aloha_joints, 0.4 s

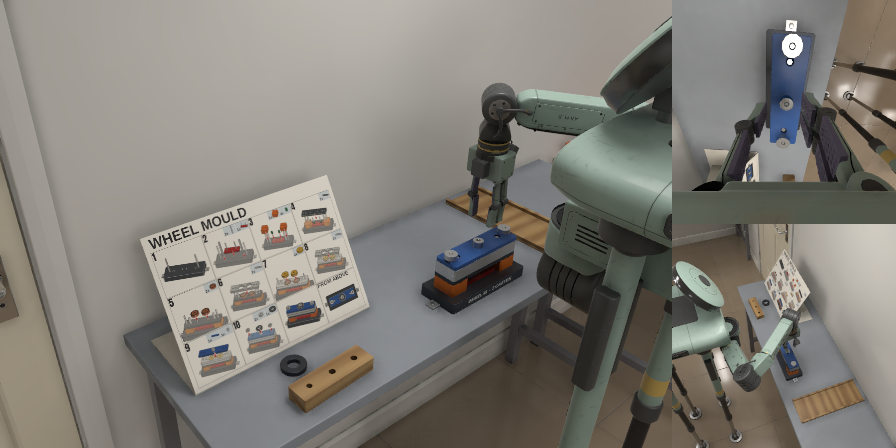R joints 93 112 -65 128 -58 94 127, 529 -115 183, 0 0 -100, -100 -7 0, 43. Torso joints 617. Base. Camera -223 896 865, 67 -54 -50, -62 -78 0
[1.623, 1.952, -1.137, 2.242, -1.011, 1.644, 2.221, 0.36, 0.617, 0.000, 0.000, 0.000]

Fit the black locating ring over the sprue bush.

[1.321, 1.929, -1.164, 2.318, -1.032, 1.601, 2.377, 0.43, 0.618, 0.000, 0.000, 0.000]
